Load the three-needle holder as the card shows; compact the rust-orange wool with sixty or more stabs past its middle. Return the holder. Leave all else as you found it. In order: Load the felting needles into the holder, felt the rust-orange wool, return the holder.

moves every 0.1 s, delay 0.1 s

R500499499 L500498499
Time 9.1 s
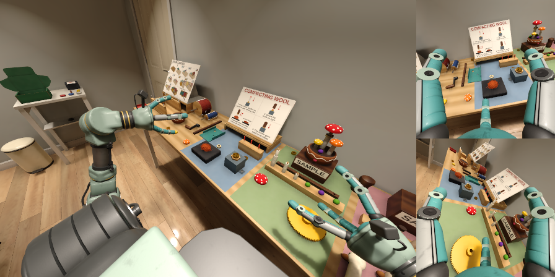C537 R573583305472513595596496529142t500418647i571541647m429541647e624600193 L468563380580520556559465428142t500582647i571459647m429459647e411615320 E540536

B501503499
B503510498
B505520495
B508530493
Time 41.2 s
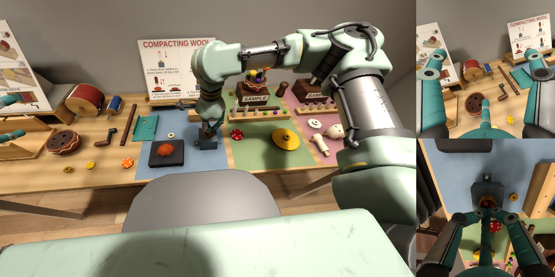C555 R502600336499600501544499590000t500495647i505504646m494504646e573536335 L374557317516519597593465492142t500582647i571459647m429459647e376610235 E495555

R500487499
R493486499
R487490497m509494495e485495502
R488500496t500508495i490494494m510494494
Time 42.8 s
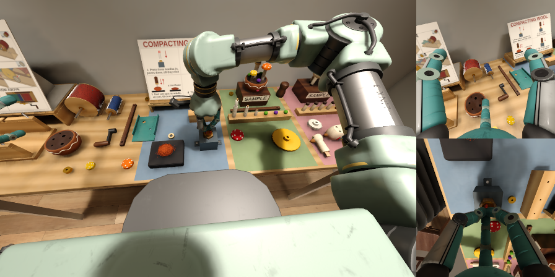C555 R499596335500600500544500590000t500494648i506504647m494504647e569532334 L374558317516520597593465492142t500582647i571459647m429459647e376610234 E495555

Rt500510495i489493493m512493493
Rt500512493i487492491m514492491
Ri486491491m515491491
Rt500510495i490493494m511493493
Rt500505497i495497497m506497497
R501495499502495500500t500499498i500500498m501500498
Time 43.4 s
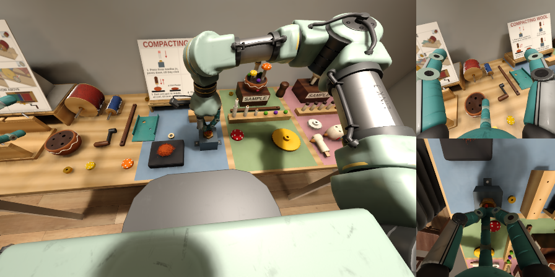C555 R499596335500600500544500590000t500494648i506504647m494504647e569532334 L374558317516520597593465492142t500582647i571459647m429459647e376610234 E495555

R502489499504486499500t500483501i514508501m486508501
R507478499506478498500t500467501i528516501m476514500
R516468499506474497500t500468500i530517500m470518500
R533466500507473496500t500478498m478513499e526484490
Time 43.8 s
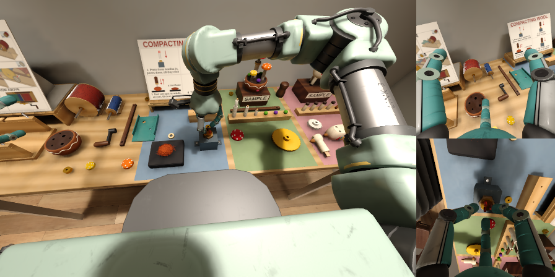C555 R500592335501600504529496596040t500469649i524514648m478513648e569531333 L374558317516520597593465492142t500582647i571459647m429459647e376610234 E495555

R550472501507472495500t500491498m488507499e543491487
R564483501507472495500m496502499e556503484
R571492502506472494500i501500500e563511481
R573497502506473494500e565518477
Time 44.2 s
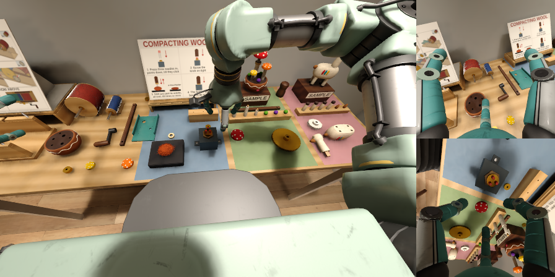C555 R516584336503599513497487599073t500455646i538523647m462522647e582526330 L374558317516520597593465492142t500582647i571459647m429459647e376610234 E495555

R572500502506473493500
R572500502506473492500
R572500503505473491500
R572500507505474491500e558528460
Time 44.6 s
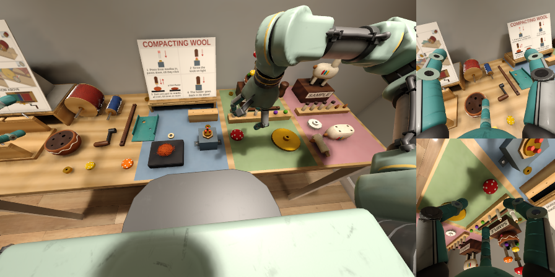C555 R539584337505598521465482592073t500455646i538522647m462522646e603532321 L374558317516520597593465492142t500582647i571459647m429459647e376610234 E495555

R571500513505474491500
R568501522505474490500
R564501531505474489500
R557500540505474488500
